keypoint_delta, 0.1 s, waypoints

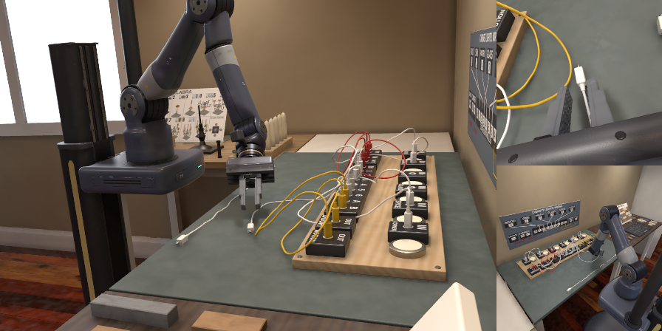R -18 319 1005, -5 59 -80, -100 0 6, 21. Base. Camera 1187, -2 22 97, 100 7 0

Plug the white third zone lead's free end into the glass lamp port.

R502499500496502500496502501 B501501500
